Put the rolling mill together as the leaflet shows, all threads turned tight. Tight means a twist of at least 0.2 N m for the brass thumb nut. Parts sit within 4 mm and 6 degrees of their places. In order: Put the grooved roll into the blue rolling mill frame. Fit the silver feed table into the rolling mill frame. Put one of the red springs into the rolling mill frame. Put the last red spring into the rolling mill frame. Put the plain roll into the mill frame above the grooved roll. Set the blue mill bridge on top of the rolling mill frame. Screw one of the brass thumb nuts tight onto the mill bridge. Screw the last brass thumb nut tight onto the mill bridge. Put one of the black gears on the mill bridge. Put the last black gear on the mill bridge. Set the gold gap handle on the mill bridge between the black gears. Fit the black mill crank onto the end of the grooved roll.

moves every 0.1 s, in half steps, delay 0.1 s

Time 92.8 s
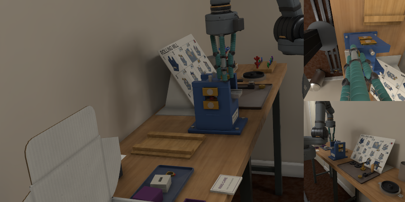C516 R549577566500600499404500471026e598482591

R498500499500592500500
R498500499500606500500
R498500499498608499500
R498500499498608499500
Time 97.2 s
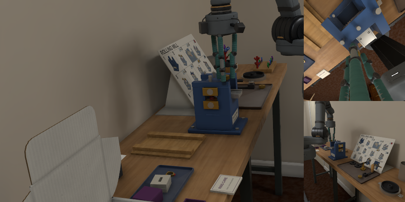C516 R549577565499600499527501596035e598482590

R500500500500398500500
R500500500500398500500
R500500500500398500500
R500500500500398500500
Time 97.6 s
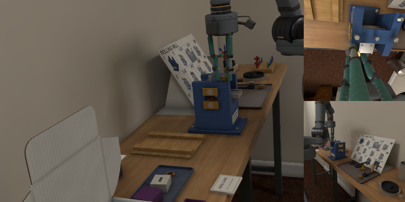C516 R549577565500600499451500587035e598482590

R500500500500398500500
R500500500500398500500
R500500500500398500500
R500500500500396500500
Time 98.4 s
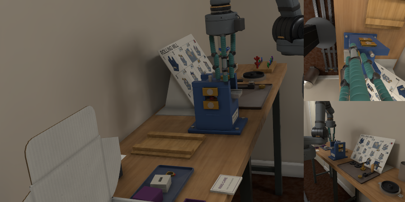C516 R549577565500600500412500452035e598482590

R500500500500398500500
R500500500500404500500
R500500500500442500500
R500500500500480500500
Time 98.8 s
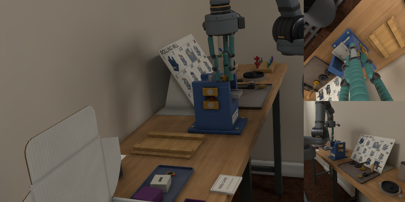C516 R549577565500600499465500406035e597482590

hold
hold
R500500500500500500486
hold
hold
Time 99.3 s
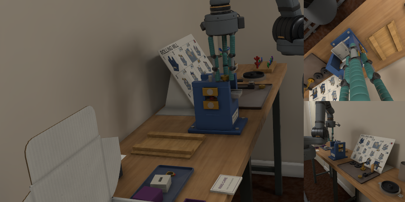C516 R549577565500600499469500405034e597482590

hold
hold
hold
R498500499500508500500
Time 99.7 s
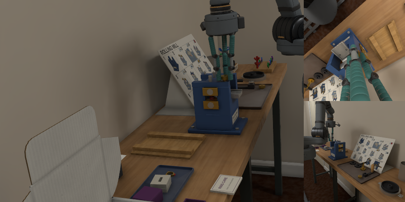C516 R549577566500600500469500405027e597482590

R498500499500544500490
R498500499500582500500
R498500499500600500500
R498500499500602500500
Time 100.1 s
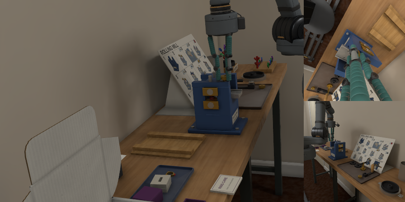C516 R549577566500600500433500426026e597482590

R500500500500602500500e502504505
R500500500500602500500
R500500500500602500500
R498500499500602500500
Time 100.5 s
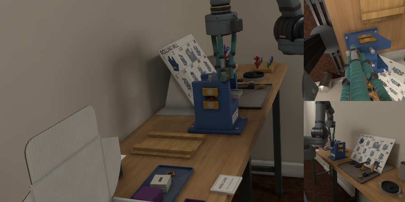C516 R549577566500600500400500495026e597482591

R498500499500602500500
R498500499500602500500
R500500500500602500500
R500500500500604500500
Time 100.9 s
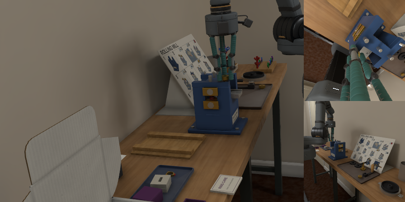C516 R549577566500600500425500566026e597482591

R500500500500604500500
R498500499500604500500
R498500499500604500500
R498500499500602500500
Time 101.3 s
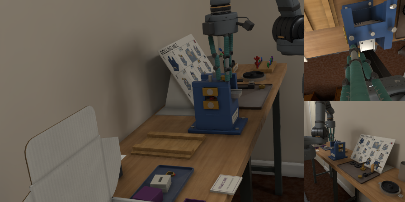C516 R549577566500600500494500600026e597482590

R498500499500604500500
R498500499500604500500
R498500499500602500500
R498500499500602500500
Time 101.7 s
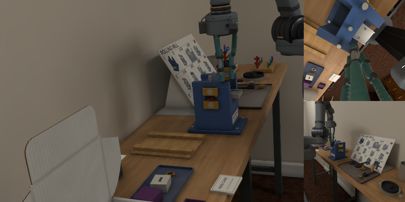C516 R549577566500600500566500575026e597481590

R498500499500604500500
R498500499498604499500e500504504
R498500499498602499500
R498500499500602500500
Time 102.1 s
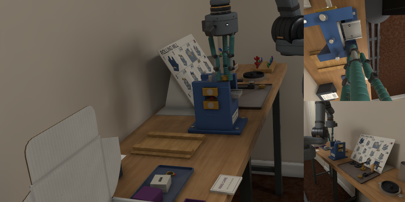C516 R549577566500600500600500507026e597482590

R498500499500604500500
R498500499500602500500
R498500499500602500500
R498500499500596500500
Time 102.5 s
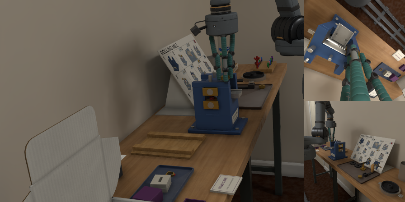C516 R549577566500600500576500435026e598481590

R498500499500560500500
R498500499500522500500
hold
hold
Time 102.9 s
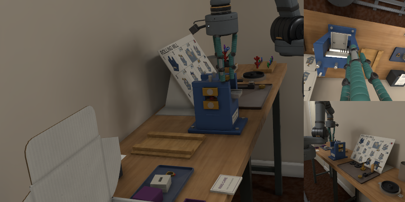C516 R549577566500600500547500412026e598481590

R498500499500498500510
R498500499500498500509
hold
hold
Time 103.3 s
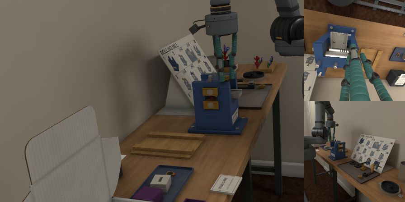C516 R549577565500600500548500412034e598481590

R502500501500492500500
R502500501500456500500
R500500500500416500500
R500500500500396500500
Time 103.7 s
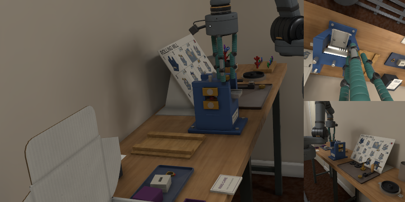C516 R549577565500600500567500425035e598481590

R500500500500392500500
R500500500500392500500
R500500500500392500500
R500500500500394500500
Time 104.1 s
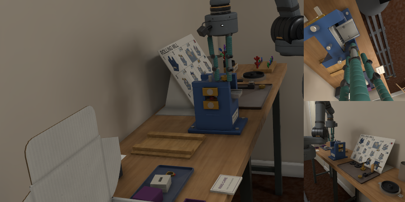C516 R549577565500600500600500498035e597481590

R500500500500392500500
R500500500499392502500
R500500500499392502500
R502500501500394500500
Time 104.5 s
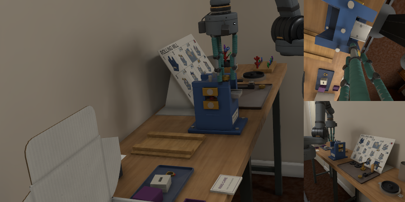C516 R549577565500600499570501571035e598482590

R500500500500392500500
R500500500500392500500
R500500500500392500500
R500500500500392500500
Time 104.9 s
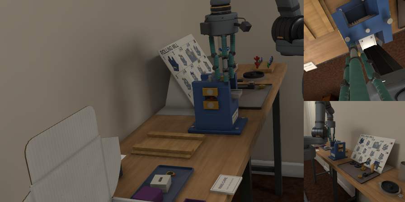C516 R549577565500600499497501600035e598482590

R500500500500392500500
R500500500500394500500
R500500500502392501500
R500500500502392501500
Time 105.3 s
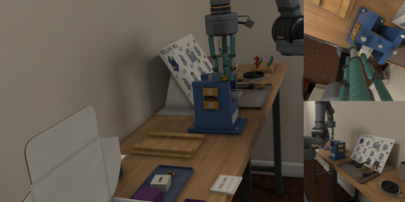C516 R549577565500600499425501566035e598482590

R500500500500394500500
R499500502500392500500
R499500502500392500500
R500500500500392500500
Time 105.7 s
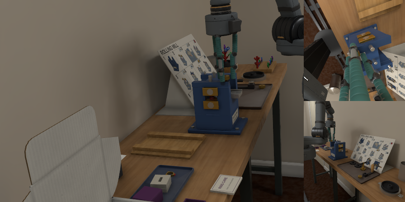C516 R549577566500600500400500490035e598482590

R501500498500392500500
R500500500500394500500
R500500500500400500500
R500500500500438500500
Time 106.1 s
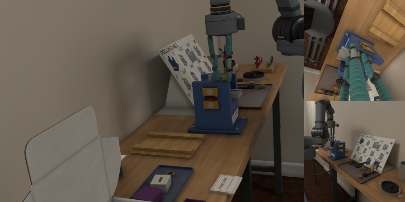C516 R549577565500600499439500421035e598482591

hold
hold
hold
R500500500500500500486
hold
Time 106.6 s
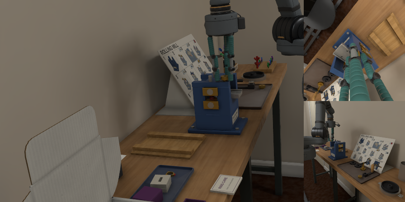C516 R549577565500600499454500411035e597482590

hold
hold
hold
hold
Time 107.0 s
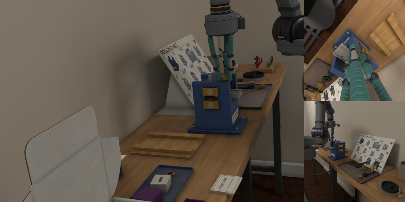C516 R549577566500600499454500411027e597482591

R500500500500524500500
R500500500500568500490
R498500499500598500500
R498500499500606500500
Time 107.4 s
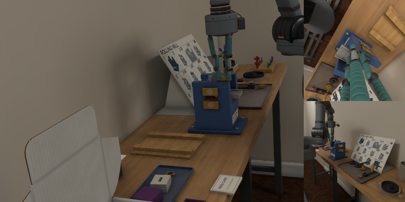C516 R549577566500600499434500425027e598482590

R498500499500608500500e500504504
R498500499500606500500
R498500499500606500500
R498500499500606500500
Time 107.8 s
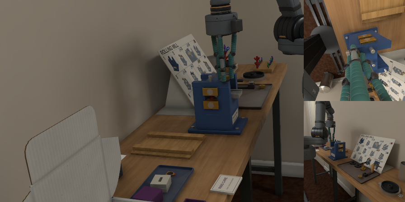C516 R549577566500600500400500496027e597482591

R498500499500608500500
R498500499500608500500
R498500499500608500500
R498500499500606500500
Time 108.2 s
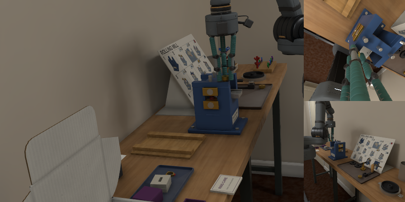C516 R549577566500600500429500570026e597482591

R498500499500608500500
R498500499500608500500
R498500499498608499500
R498500499498608499500
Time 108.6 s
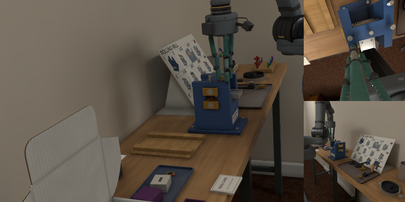C516 R549577566500600500502500600026e597482590

R498500499500606500500
R498500499500608500500
R498500499500608500500
R498500499500608500500
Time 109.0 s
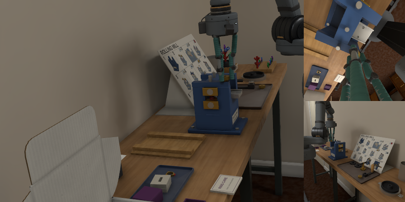C516 R549577566500600500574500567026e597481590

R498500499500608500500
R498500499500608500500e500504504
R498500499500606500500
R500500500500606500500
